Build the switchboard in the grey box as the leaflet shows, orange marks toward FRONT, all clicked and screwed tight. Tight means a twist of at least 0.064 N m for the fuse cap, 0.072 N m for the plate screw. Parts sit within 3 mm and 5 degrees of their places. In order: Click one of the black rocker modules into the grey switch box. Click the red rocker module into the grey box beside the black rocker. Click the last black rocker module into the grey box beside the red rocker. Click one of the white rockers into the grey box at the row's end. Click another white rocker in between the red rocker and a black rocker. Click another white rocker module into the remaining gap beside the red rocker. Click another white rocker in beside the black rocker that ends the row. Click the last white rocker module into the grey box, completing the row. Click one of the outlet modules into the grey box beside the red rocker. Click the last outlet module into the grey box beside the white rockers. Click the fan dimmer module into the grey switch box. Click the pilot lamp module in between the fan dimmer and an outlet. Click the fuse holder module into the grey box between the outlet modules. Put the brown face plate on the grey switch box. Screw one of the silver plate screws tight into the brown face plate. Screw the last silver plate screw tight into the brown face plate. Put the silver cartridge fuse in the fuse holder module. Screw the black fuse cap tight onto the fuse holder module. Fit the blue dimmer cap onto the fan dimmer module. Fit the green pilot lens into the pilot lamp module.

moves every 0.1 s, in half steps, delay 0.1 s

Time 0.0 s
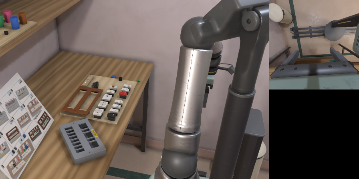C532 R576684526500600500478500403110e545582452

hold
B500498500
B500494500
B500487500
B499480500
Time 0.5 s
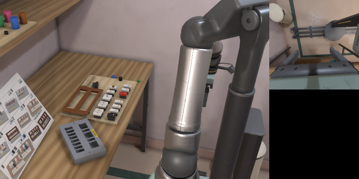C532 R577684527500600500478500403110e545582454

B499474500
B500468499
B499462499
B499457499
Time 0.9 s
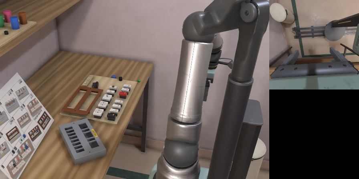C532 R580684539500600500477500403110e548582464

B499452500
B499447500
B499443499
B498440499
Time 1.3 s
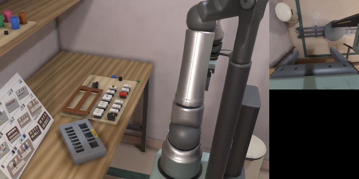C532 R586684561500600500477500403110e553582485

B499437499
B499434499
B499431499
B499429499
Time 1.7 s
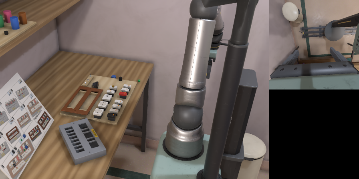C532 R593684589500600500477500403110e560582512

B499429499
B499429499
B499429499
B499429499
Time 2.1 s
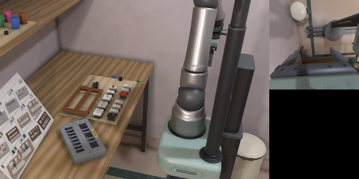C532 R601684619500600500477500403110e568582542

B499430499
B499432499
B499435500
B500439500
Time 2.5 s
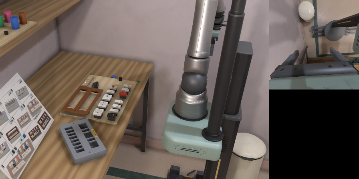C532 R609684649500600500476500403110e576582572

B499442499
B499446499
B500450499
B500455499
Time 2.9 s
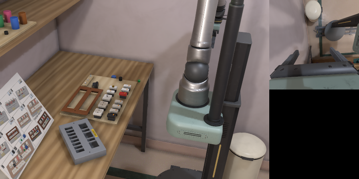C532 R615684671500600500476500403110e582582598

B500461500
B499466500
B499472500
B500478499
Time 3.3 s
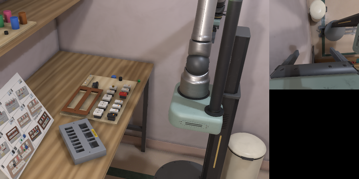C532 R620684690500600500476500403110e587582615

B500485500
B500491500
hold
hold
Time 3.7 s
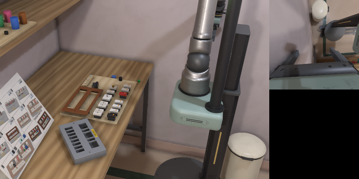C532 R621684695500600500476500403110e589582622

hold
hold
R476504503500498500460
R447506505500494500460
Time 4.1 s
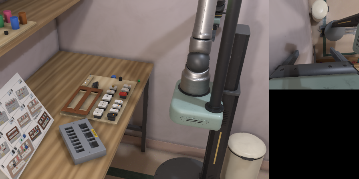C532 R621684695500600500476500403110e589582622

R413510509500490500460
R392514513500486500484
R379516514500482500500
R375516512500480500500
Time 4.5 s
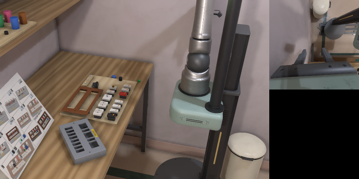C532 R604686697500600500483500401055e585582621

R372516509500480500500
R374516508500480500500
R374518499499478501500
R374518494500476503500
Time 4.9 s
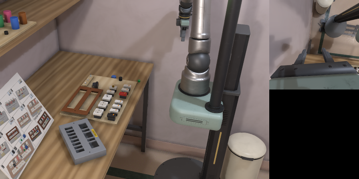C532 R572690699501600500501500400055e579582623

R375518485501474501500
R376520478500474500500
R378522468500472500500
R380522461501472501500
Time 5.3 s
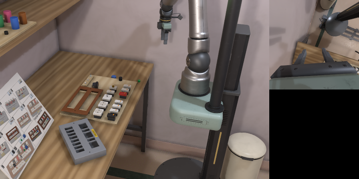C532 R545694696501600500520500402055e573584626

R383522450501470501500
R389522442499470501500
R395524434499470501500e470508509
R398524428500470500500e470508506
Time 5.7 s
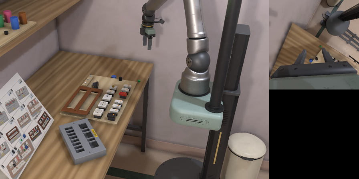C532 R519699684500600500542500409055e565585628

R404524420500470500500
R410522412499470501500
R420522405500470503500
R426524399501470501500
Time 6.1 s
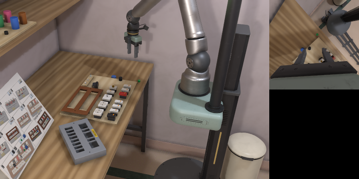C532 R499705666500600500562500421055e557587628

R432522394500470500500
R441522389500470500500
R452522386500472500500
R461520381499474501500
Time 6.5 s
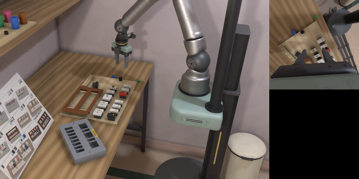C532 R484710642500600501578500438055e549589625

R468518377499474501500
R475520376500476500500
R484520376500478500500
R489516374499478501500
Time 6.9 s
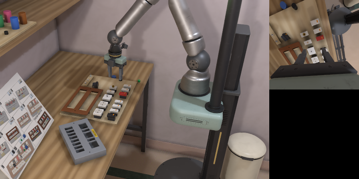C532 R478714614500600501589500454055e541590618

R495516374499480501500
R498516374500482500500
R501516377500482500500
R502514384499484499500
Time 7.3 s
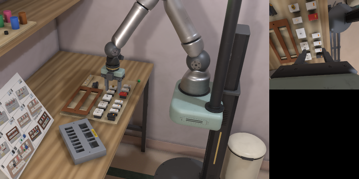C532 R477718586500600501595500468055e534592609

R499512411499488499500
R499508441499494501500
R500504470
R500500492500498500500
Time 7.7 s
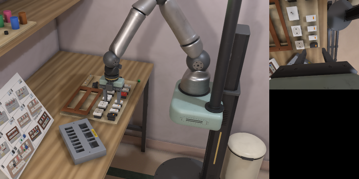C532 R477720569500600500597500475055e529594601

hold
hold
R497514500
R496530498
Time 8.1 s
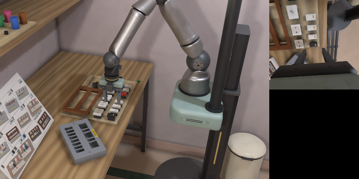C532 R477720569500600500597500476055e528594601

R496546496
R497554497
R496546498
R496532498
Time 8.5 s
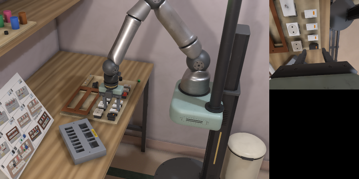C532 R476731568500600500597500476055e522599599

R500516500
R500506500
hold
hold
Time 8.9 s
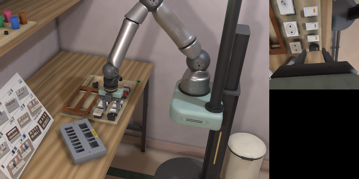C532 R476734568500600500597500476055e519602598

R501514499
R501526499
R500532500
R500528500
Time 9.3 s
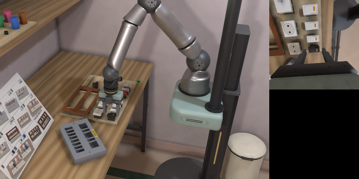C532 R476738568500600500597500476055e517603597

R500516500
R500504500499498501460
R501500501499498501460
R501500501500500500460
